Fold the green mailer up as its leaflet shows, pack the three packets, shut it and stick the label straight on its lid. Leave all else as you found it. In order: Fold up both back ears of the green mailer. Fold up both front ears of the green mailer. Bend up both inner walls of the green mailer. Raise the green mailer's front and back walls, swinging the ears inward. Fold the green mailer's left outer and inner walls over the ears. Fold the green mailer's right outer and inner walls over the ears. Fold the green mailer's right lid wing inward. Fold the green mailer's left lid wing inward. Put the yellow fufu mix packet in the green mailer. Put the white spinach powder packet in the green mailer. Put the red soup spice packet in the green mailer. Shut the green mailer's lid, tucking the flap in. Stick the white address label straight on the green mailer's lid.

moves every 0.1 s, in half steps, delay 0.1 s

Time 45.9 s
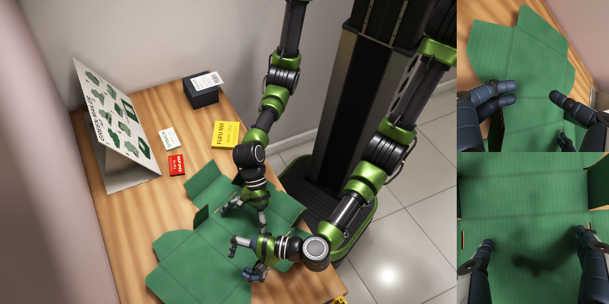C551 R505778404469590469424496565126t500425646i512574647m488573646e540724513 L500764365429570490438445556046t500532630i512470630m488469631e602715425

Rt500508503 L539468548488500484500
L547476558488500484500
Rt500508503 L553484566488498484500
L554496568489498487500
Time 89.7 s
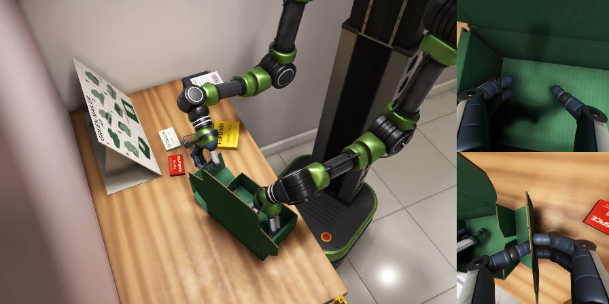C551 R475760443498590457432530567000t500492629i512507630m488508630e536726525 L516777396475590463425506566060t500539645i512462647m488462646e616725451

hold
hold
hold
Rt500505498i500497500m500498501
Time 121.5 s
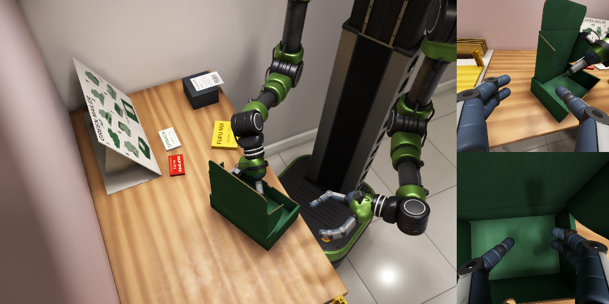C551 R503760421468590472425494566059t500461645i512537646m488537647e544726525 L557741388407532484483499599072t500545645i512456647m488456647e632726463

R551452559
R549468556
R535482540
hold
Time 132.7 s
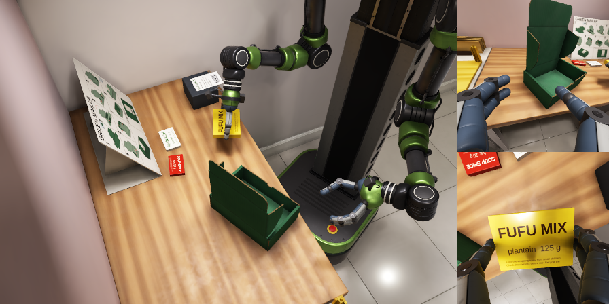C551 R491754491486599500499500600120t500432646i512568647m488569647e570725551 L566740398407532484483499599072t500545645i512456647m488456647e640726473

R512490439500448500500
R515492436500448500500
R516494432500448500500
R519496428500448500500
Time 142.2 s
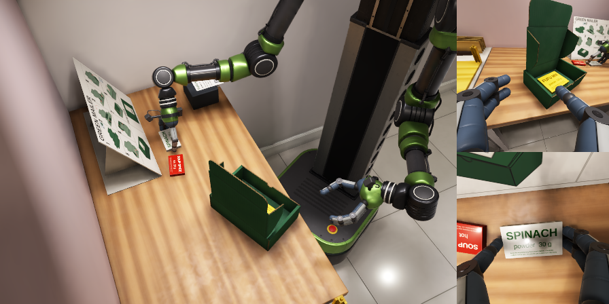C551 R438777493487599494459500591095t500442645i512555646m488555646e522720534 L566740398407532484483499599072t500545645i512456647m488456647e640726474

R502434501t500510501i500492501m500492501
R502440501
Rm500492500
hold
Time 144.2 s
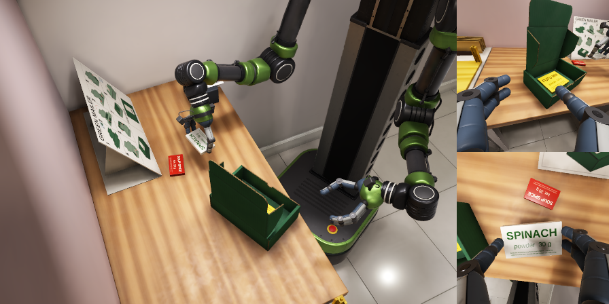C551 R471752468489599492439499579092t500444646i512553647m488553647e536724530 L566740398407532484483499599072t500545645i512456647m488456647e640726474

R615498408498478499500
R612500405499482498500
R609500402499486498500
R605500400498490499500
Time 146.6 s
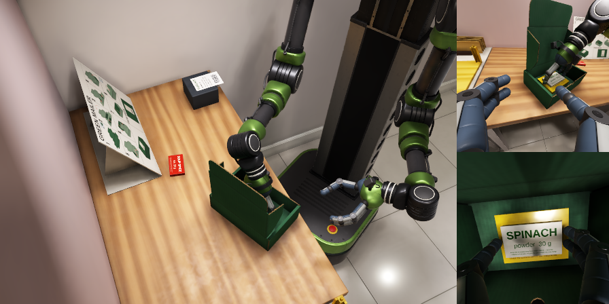C551 R513772416491599490425500566101t500439645i512558647m488558647e542720512 L566740398407532484483499599072t500545645i512456647m488456647e640726474

Ri500505500m500505500
hold
R501496502
R501482502
R501468502
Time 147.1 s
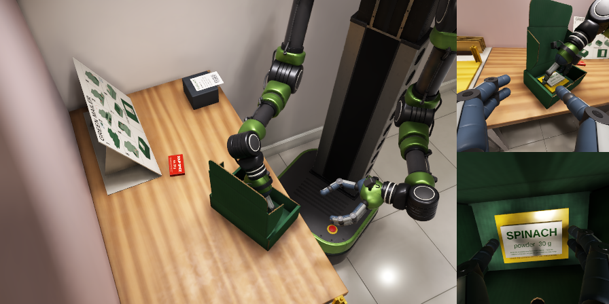C551 R513771416491599490425500566112t500435645i512564647m488564647e542720512 L566740398407532484483499599072t500545645i512456647m488456647e640726474

R501468502
hold
hold
R500494500
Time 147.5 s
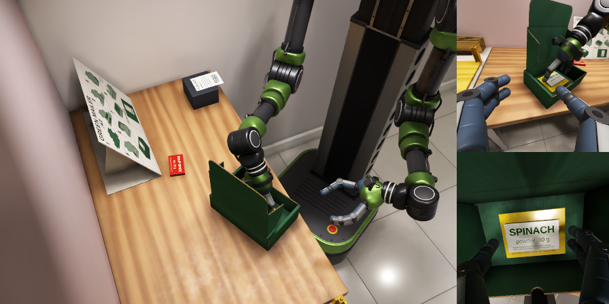C551 R513768416491599490425500566112t500435645i512564647m488564647e542720512 L566740398407532484483499599072t500545645i512456647m488456647e640726474

hold
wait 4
R499498504
hold
hold
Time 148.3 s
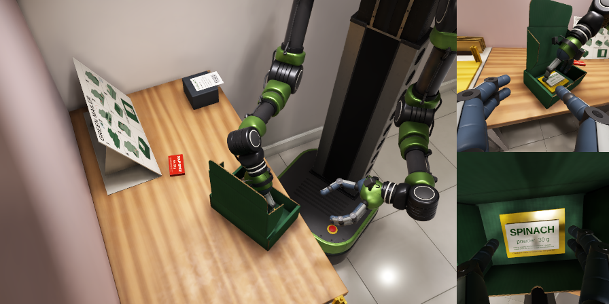C551 R513767416491599490425500566112t500435645i512564647m488564647e542720511 L566740398407532484483499599072t500545645i512456647m488456647e640726474

hold
hold
R503472505
R506444510
R512420532
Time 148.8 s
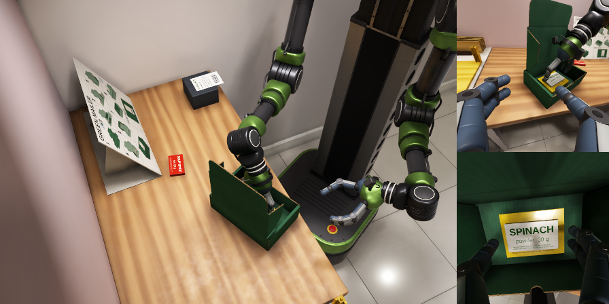C551 R513767416491599490425500566112t500435645i512564647m488564647e542720512 L566740398407532484483499599072t500545645i512456647m488456647e640726474

R511412559
R484432585500504500500
R450456603500510500500
R419480611500512500500
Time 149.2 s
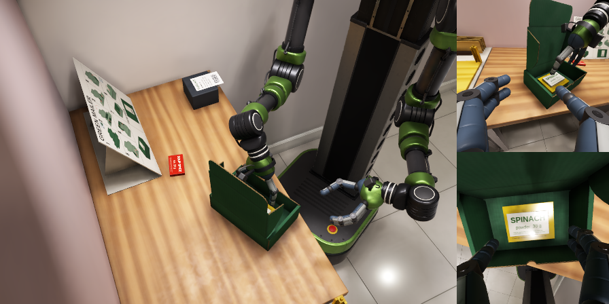C551 R514755423490599489425500567112t500435645i512564647m488564647e543722516 L566740398407532484483499599072t500545645i512456647m488456647e640726474

R402490613500514500500t500501500m500499500
R396496611502514501500t500505501i500497501m500497501
R394498611502514501500t500501500i500501500m500499500
R392502604502516501500i500499500m500499500
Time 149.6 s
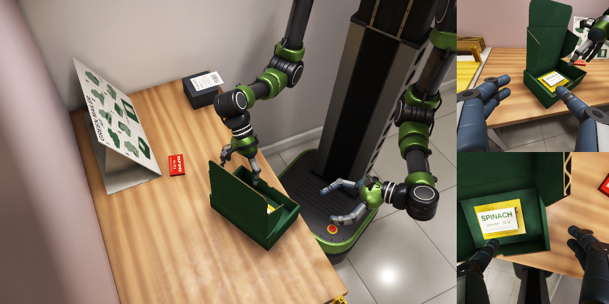C551 R503752437490599489429501571111t500436645i512564647m488564647e543724524 L566740398407532484483499599072t500545645i512456647m488456647e640726474

R388506595502522501500
R383514575500532500500
R377522557502542501500
R373528541502548501500
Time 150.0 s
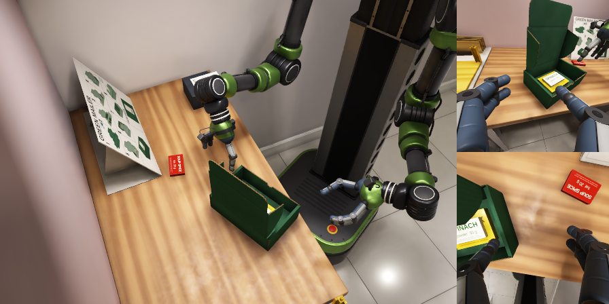C551 R486753453489599491436500577108t500437645i512562647m488562647e540724528 L566740398407532484483499599072t500545645i512456647m488456647e640726474

R372530532501552502500
R373532528499552502500
R375532527499552502500
R388528524499548502500
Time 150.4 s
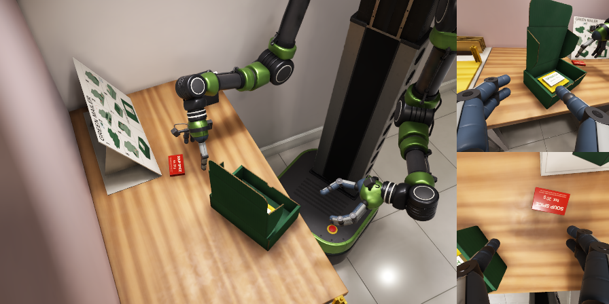C551 R464758460488599495460500592108t500437645i512562647m488562647e533722527 L566740398407532484483499599072t500545645i512456647m488456647e640726474

R406522521499540502500
R437514512499526502500
hold
hold
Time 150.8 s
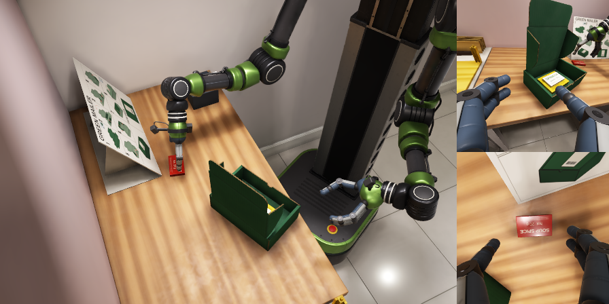C551 R450761463487599497480500598108t500437645i512562647m488562647e526720525 L566740398407532484483499599072t500545645i512456647m488456647e640726474

hold
hold
R501524502t500504500i500497500m500497500
R499550502t500503501i500499500m500498500
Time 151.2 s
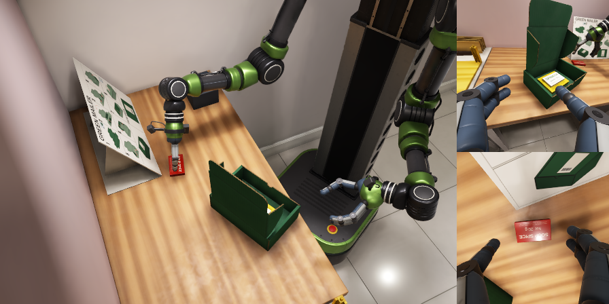C551 R447762463486599498484500599108t500437645i512562647m488562647e526720525 L566740398407532484483499599072t500545645i512456647m488456647e640726474

R501574502t500507501i500496501m500495501
R501580502t500501500i500501500m500499500
R501566502t500503500i500498500m500498500
R502546501t500501499i500499499
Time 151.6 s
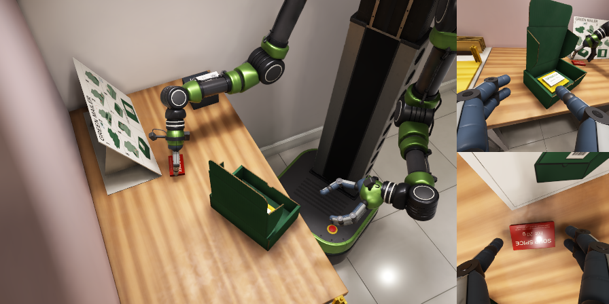C551 R447773463487599498484500599100t500442646i512560647m488559647e526720525 L566740398407532484483499599072t500545645i512456647m488456647e640726474

R502526501t500503499i500497499m500497499
Rt500504500i500497500m500496500
Rt500505500i500495500m500496500
Rt500505500i500495500m500495500
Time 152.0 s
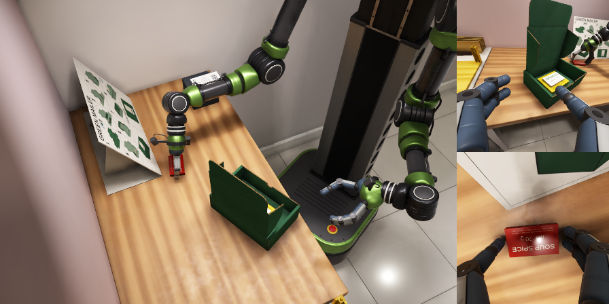C551 R447777463486599498484500599093t500445645i512557647m488555647e526720525 L566740398407532484483499599072t500545645i512456647m488456647e640726474

Rt500505500i500496500
Rt500505500i500495500m500495500
Rt500505500i500495500m500495500
Rt500501500i500495500m500499500
R501490502t500502500i500499500m500499500
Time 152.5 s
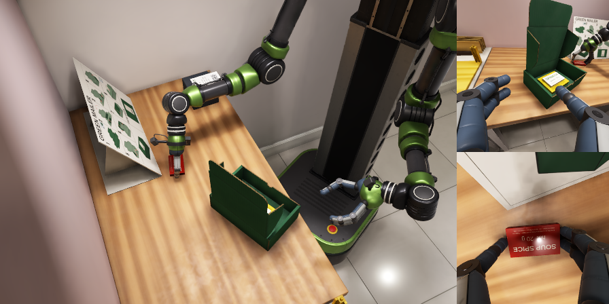C551 R447777463486599498484500599082t500451645i512550647m488550647e526720525 L566740398407532484483499599072t500545645i512456647m488456647e640726474

R501476502t500506500i500497500m500496500
R499452502t500510500i500495500m500494500
R500434500t500510500i500493500m500493500
R500440500t500510500i500492500m500491500
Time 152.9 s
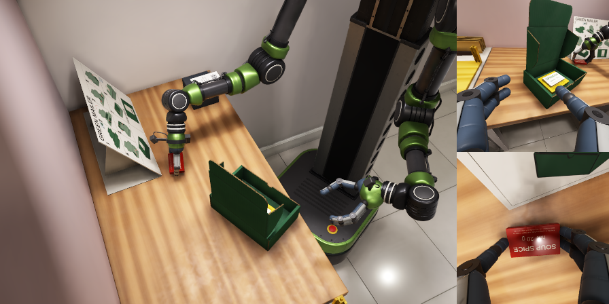C551 R447774463486599498484500599080t500453645i512550647m488550646e527720525 L566740398407532484483499599072t500545645i512456647m488456647e640726474

Ri500491500
hold
hold
hold
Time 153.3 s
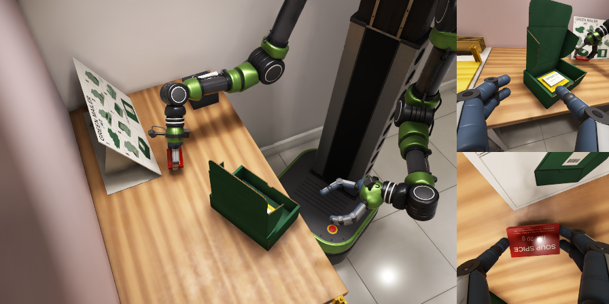C551 R446768463486599498484500599078t500453646i512549646m488549646e526720525 L566740398407532484483499599072t500545645i512456647m488456647e640726474

hold
R502470501
R506442502500498500500
R526420496500494500500
R550416492500486500500
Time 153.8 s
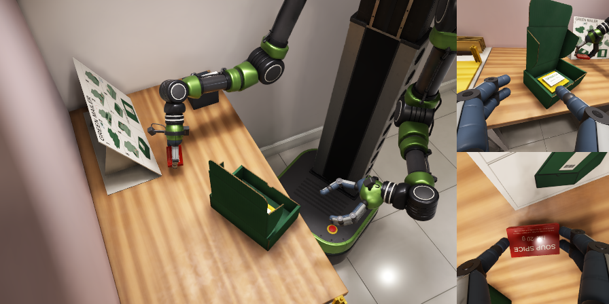C551 R447763463486599498484500599078t500453646i512549646m488549646e526720525 L566740398407532484483499599072t500545645i512456647m488456647e640726474

R573434488500474500500
R591454485500462500500
R608474481500452500500
R620486478501448498500
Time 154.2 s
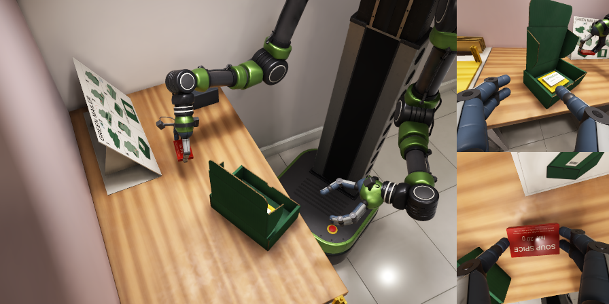C551 R457753461486599496470500596078t500453646i512549646m488549646e529721525 L566740398407532484483499599072t500545645i512456647m488456647e640726474

R627492474500446500500
R630494468501446498500
R632496456500452500500
R629498443501460498500
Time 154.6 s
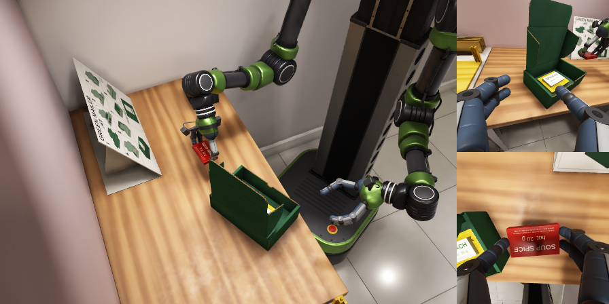C551 R476752457488599492445500584078t500453646i512549646m488549646e537723527 L566740398407532484483499599072t500545645i512456647m488456647e640726474

R625500426501470498500
R621500412501476498500
R617502403500482500500
R614502396498484499500
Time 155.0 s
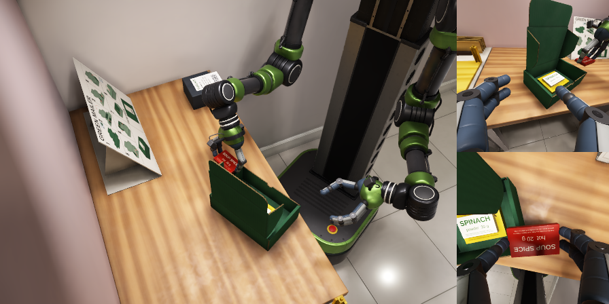C551 R495752445489599491432499573078t500453646i512549646m488549646e542724526 L566740398407532484483499599072t500545645i512456647m488456647e640726474

R609502392498486499500
R600506388498486499500
R568528392
R535550400
